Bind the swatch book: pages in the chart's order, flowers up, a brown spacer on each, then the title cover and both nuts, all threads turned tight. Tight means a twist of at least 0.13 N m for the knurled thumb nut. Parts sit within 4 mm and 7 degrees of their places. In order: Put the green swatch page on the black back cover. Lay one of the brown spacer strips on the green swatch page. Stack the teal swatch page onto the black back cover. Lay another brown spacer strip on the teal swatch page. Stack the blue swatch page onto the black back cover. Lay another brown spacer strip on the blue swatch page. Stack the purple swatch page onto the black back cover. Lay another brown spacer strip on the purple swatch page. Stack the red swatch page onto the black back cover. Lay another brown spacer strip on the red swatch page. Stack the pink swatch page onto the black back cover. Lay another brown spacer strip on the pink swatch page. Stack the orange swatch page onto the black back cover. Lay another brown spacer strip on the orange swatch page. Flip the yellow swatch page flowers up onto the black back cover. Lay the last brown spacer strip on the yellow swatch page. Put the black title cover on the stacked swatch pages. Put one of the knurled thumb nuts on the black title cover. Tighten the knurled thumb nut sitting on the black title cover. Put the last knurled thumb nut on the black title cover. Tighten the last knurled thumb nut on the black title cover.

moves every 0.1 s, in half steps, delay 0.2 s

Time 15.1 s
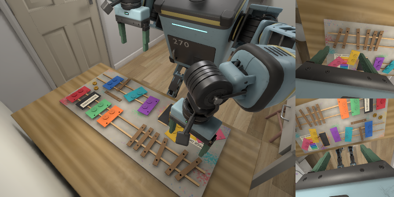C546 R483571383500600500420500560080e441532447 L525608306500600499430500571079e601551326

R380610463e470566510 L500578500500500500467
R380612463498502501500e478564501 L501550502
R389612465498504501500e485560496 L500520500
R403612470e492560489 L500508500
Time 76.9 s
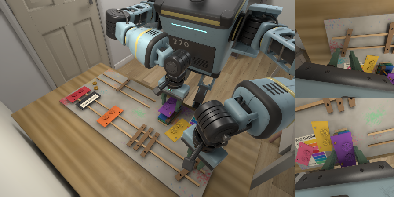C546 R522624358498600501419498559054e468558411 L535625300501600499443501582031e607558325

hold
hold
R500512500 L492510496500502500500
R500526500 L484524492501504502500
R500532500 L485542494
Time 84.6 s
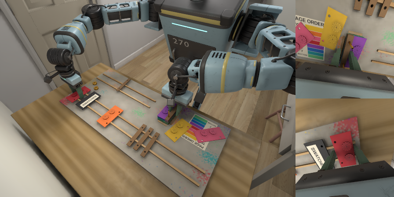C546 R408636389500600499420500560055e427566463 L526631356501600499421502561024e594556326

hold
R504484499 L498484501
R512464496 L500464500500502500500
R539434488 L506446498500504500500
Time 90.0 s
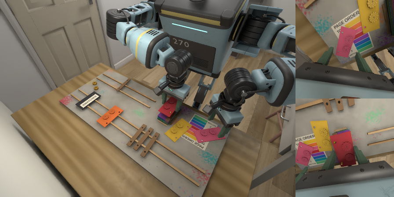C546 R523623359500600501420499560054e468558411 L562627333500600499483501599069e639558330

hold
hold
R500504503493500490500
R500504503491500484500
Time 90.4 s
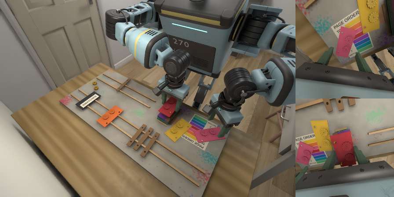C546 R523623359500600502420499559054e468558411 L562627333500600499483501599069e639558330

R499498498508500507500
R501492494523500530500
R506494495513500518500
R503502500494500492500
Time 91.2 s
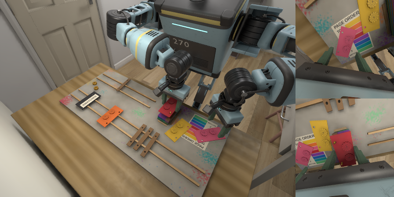C546 R523624359499600503420497559054e468559410 L562627333500600499483501599069e639558330

hold
R500500500
hold
R502502499
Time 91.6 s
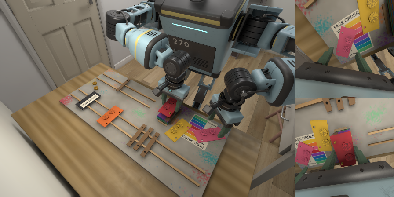C546 R523624359500600503420498559054e468559411 L562627333500600499483501599069e639558330

R500512500
R500522500498500501500
R500526500
R500524500497500500500
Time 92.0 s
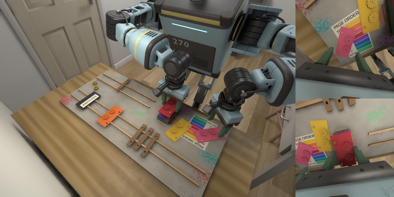C546 R523626359500600503420498559054e468560410 L562627333500600499483501599069e639558330

R500516500
R500508500500500500511
R500504500
hold
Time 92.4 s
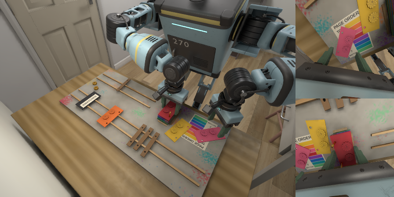C546 R523630359500600501420499560054e468562410 L562627333500600499483501599069e639558330

hold
hold
hold
R500482500
R499464498
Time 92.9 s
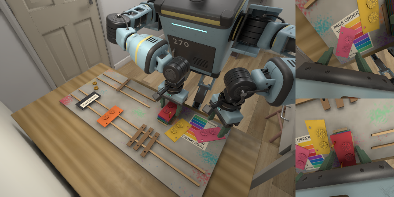C546 R523630359499600502420499559065e468562410 L562627333500600499483501599069e639558330

R495446496
R487438490500500500460e498460507
R462454473500500500460
R438480454500498500460
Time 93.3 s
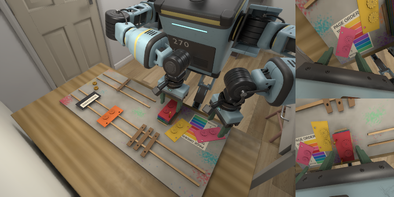C546 R521620358499600501420498559065e467556411 L562627333500600499483501599069e639558330

R416498438500496500500
R402502429499496498500
R402510429499496498500
R409520435498496501500
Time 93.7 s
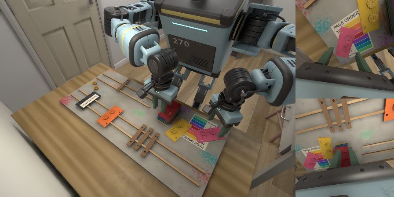C546 R505617345500600501418499558025e467557411 L562627333500600499483501599069e639558330

R434530452498496501500
R458534471
R482522486
R494508495
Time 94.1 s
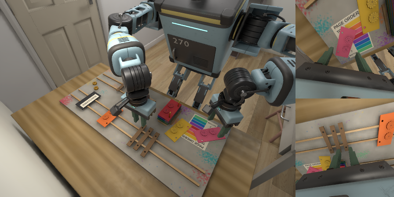C546 R490622334501600501417500556025e471562409 L562627333500600499483501599069e639558330

hold
hold
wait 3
R496510491
R491522484500498500500
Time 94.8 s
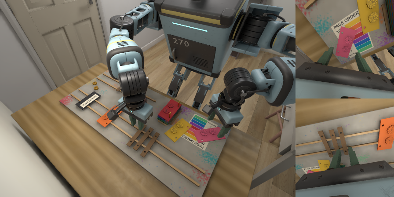C546 R489623333500600500417500556025e472563408 L562627333500600499483501599069e639558330

R491542484
R493552488498500501500
R495546494498500501500
R498530497
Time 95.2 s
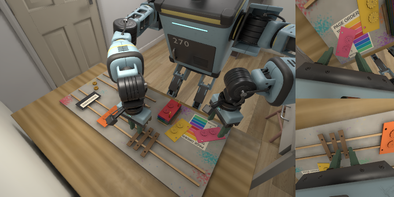C546 R487630330500600500417500555025e477568406 L562627333500600499483501599069e639558330

R500516500
R500508500
hold
hold
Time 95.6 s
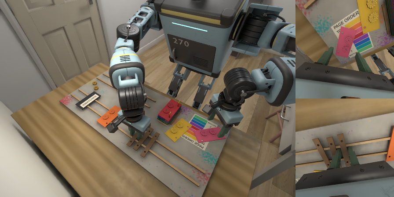C546 R487636330500600500417500555025e478571406 L562627333500600499483501599069e639558330

R500498500500500500486
hold
hold
hold
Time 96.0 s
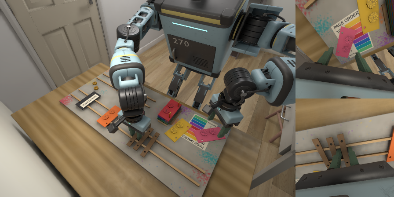C546 R487636330500600500417500555016e478571406 L562627333500600499483501599069e639558330

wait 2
R504486502
R512468506
R532438519500502500500
R555418534
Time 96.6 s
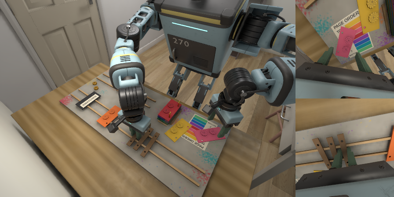C546 R488634330500600499417500555016e476569406 L562627333500600499483501599069e639558330

R576420548502502499500
R594438559502504499500
R602464563502504499500e490466507
R601486565502504499500e500474503
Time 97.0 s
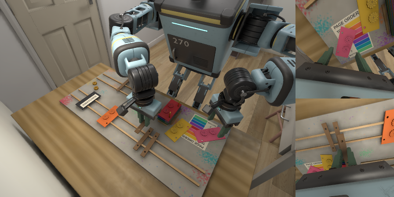C546 R498620337500600499417500556016e471560409 L562627333500600499483501599069e639558330

R591502559502504499500
R579508549
R554520532502502499500
R528524517
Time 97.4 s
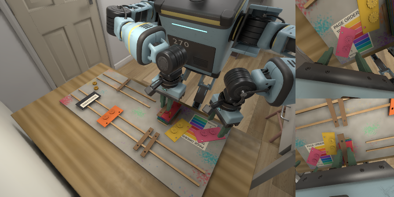C546 R521615352500600500419500559016e470554410 L562627333500600499483501599069e639558330

R510518507
hold
hold
hold
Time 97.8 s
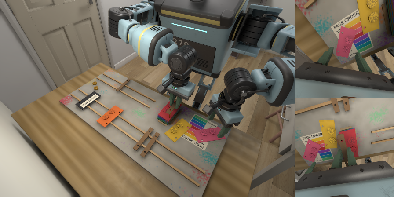C546 R527619355500600501420500559016e471556409 L562627333500600499483501599069e639558330

R500502500
R499506498
R499510498
R500510500
R500510500
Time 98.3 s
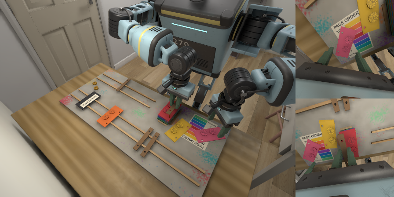C546 R526620355500600501420500559016e471557409 L562627333500600499483501599069e639558330

R500510500
R500510500
R500510500
R500510500
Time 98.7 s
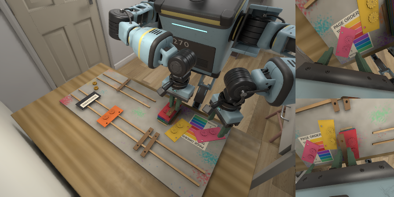C546 R526622355500600501420500559016e471558409 L562627333500600499483501599069e639558330

R500510500
R500506500
hold
hold
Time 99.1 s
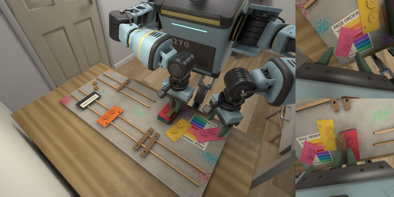C546 R526624355500600501420500559016e471559409 L562627333500600499483501599069e639558330

R501514502 L492510496500502500500
R501524502 L485522494499504498500
R500520500 L485540494
R499508498 L490552497
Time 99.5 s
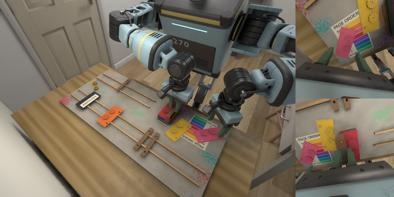C546 R527626355500600501420500559016e472560409 L561628333500600499484501599069e637559329

R500502500 L497546500
L500530500
L500514500
L500506500
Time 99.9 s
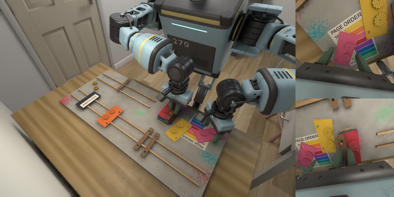C546 R527628355500600501420500559016e472561408 L559638332500600499485501599069e634562328

L500506500
hold
R500500500500500500510 L500506500500500500480
R500500500500500500508
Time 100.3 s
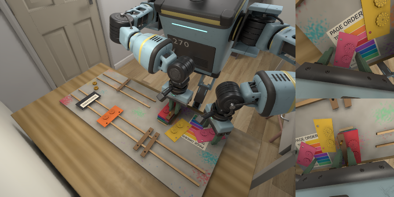C546 R527628355500600501420500559016e472561408 L559639332500600499485501599069e634563328

L502504496497500500500
hold
hold
hold
R500486497
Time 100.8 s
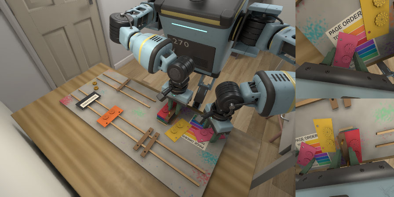C546 R527628356500600500420500559024e472561409 L559639333500600500486500599054e634563328

R499468498
R494450505
R484446515501498502507 L500502497
R464460532 L499490498497498500500
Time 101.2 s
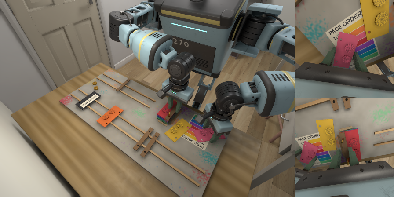C546 R526622356500600500419500559024e471558409 L559639333500600500485500599054e634563328

R441482551500498500500 L492472503497494500500
R421494569499496498500e414486562 L470440520500484500500e476470495
R410500580500494500500e411488574 L446418538500470500500e450456490
R407500582e412490586 L425414553500458500500e424454485
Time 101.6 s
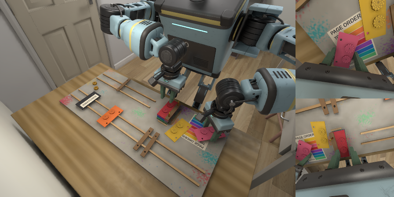C546 R517616364500600500419500558031e462554415 L558635333500600498482502598054e634562328

R407502582502496499500 L411428564500450500500e401454491
R407500582502494499500 L404452569501444502500
R406502585 L404478569501444502500
R408500584501496502500 L414496562501450502500
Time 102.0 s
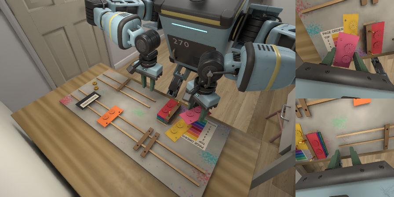C546 R494616384500600500416500554031e439553438 L538617347500600498446502584054e612550326

R409502583501496502500e450500617 L428508551500458503500
R413512577501496502500 L452518533500472503500
R423522570500496500500 L476524518501486502500
R444532552 L492518506501494502500
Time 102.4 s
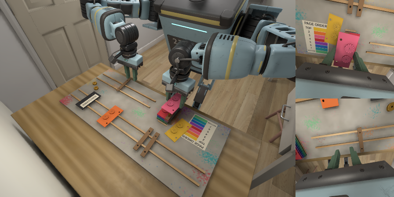C546 R474617402500600499415500552031e428554464 L523618358500600497423502564054e593550328

R466532531501498502500
R485520514
R496508505
hold
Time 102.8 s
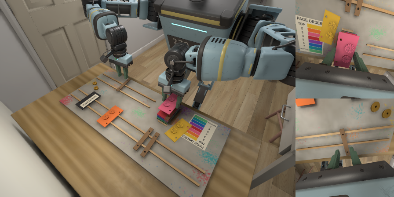C546 R465623410500600500414500550031e425558475 L522620359499600498421501562054e592551328

hold
L500502500
L499506498
L499510498
L499510498
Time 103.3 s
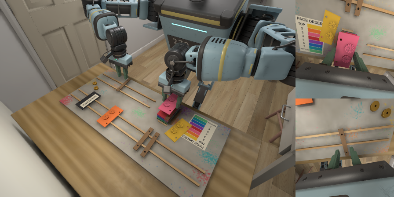C546 R465623410499600500414500550031e425558475 L522620359499600498422501562054e592551328

L500510500e500496500
L500512500
L500500500500500500500e502504499
hold
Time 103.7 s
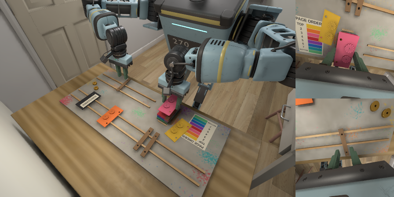C546 R466623410499600500414500550031e425558475 L522622359500600498422501562054e591551328

hold
hold
hold
hold
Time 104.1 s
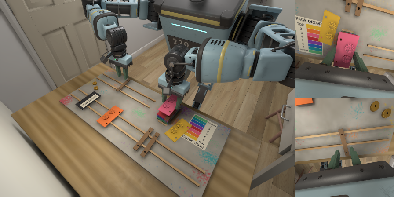C546 R465623410499600500414500550031e425558475 L522622359500600498422501562054e591552328

L486486511
L468474524
L444476542500502503500
L427488552
L437502547500500503500
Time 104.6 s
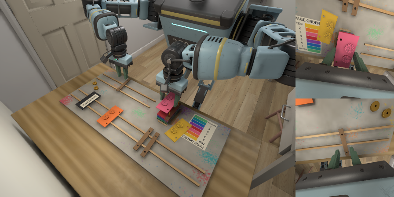C546 R465623410499600500414499550031e425558475 L517618362499600498422501562054e584550330

L458510531
L481508514
L495502504498500501500
hold
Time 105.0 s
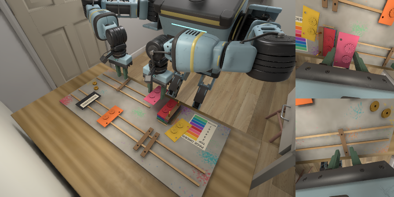C546 R465623410499600500414500550031e425558475 L506619371498600498422500562054e574551334

hold
hold
L510500493e512490496
L521500484
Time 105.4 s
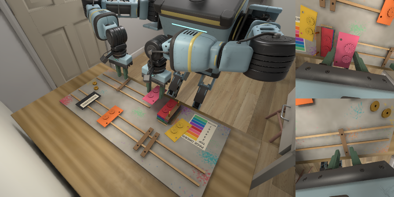C546 R465623410499600500414500550031e425558475 L505619371498600497422500562054e573551334

L540500470
L557502460500502497500
L562500456
L557500463500502497500
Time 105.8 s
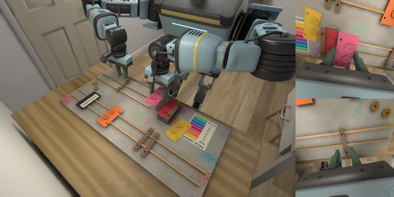C546 R465623410499600500414500550031e426558475 L512619367498600497422500563054e582551330

L538506474
L518512487
L506510495
hold
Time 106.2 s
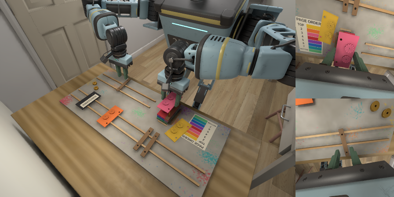C546 R466623410499600500414500550031e426558475 L522620360499600497423501564054e592552327

hold
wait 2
L498502501
L498506501
L501510502
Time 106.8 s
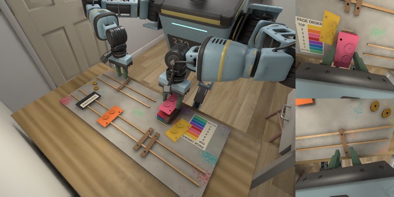C546 R465623410499600500414500550031e426558475 L522621359499600497423501564054e592552327

L501510502
L500510500
L500514500e502498499
L500516500501500502500
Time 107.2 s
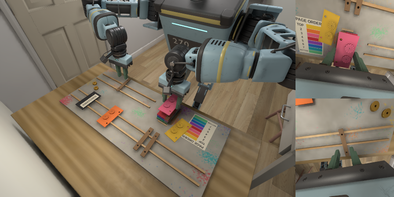C546 R465623410499600500414500550031e426558475 L522622360499600497423501564054e591553327

L500496500500500500500e500502500
Le500502500
hold
hold
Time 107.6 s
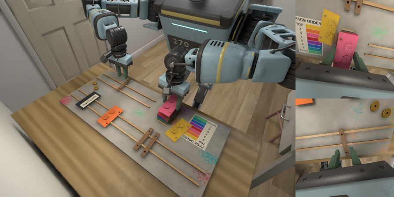C546 R465623410499600500414500550031e425558475 L522622359500600498423501564054e591553327

hold
hold
L497488502501500502500
L490478507500500503500
L474478519495500506500
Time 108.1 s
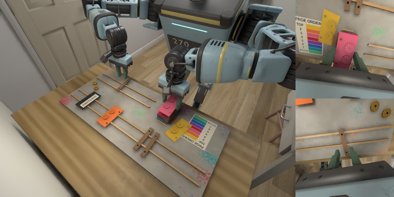C546 R465623410499600500414500550031e425558475 L522622360500600498423501564054e591553327

L457484532492502509500
L444490542488502511500
L441498544488500511500
L454504535492500509500
